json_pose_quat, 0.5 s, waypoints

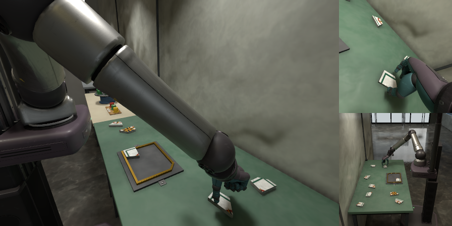R 525 -285 47, 1 1 -100, 91 42 1, 32, tips 15 14 124, 15 79 125, 6 43 74, -10 40 66, -22 39 60. Base. Camera 259 -557 425, 32 88 -35, 94 -34 0
{"arm": {"position": [0.525, -0.285, 0.047], "rotation": [0.002, 0.540, 0.841, 0.008], "gripper": 0.032, "thumb": [0.015, 0.014, 0.124], "index": [0.015, 0.079, 0.125], "middle": [0.006, 0.043, 0.074], "ring": [-0.010, 0.040, 0.066], "little": [-0.022, 0.039, 0.060]}, "base": [0.000, 0.000, 0.000]}

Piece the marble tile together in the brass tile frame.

{"arm": {"position": [0.525, -0.283, 0.020], "rotation": [0.002, 0.539, 0.842, 0.007], "gripper": 0.033, "index": [0.015, 0.080, 0.125], "little": [-0.021, 0.039, 0.060]}}
